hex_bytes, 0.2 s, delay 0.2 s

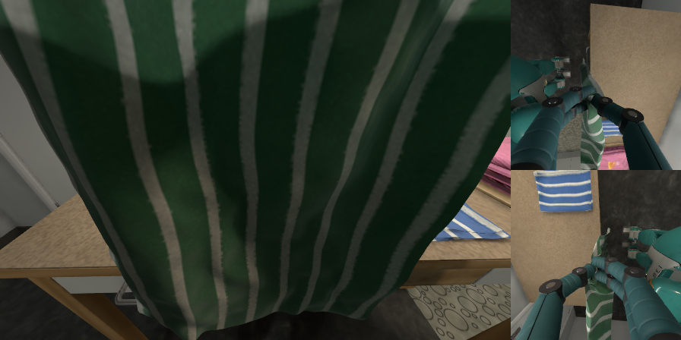R 147 -131 130, 0 99 13, 0 13 -99, 0, tips 0 -9 145, 12 2 146, -12 5 146. L -145 -152 129, 0 99 13, 0 -13 99, 0, tips 0 -1 144, 12 -10 148, -12 -16 145. Base. Head 0 32. Camera 1067, 0 52 85, 100 0 0

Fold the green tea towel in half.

8096D586686F8097FFFFF80080080080080080080080080080293586778E8037FEFFF800800800800800800800800800800800800800800
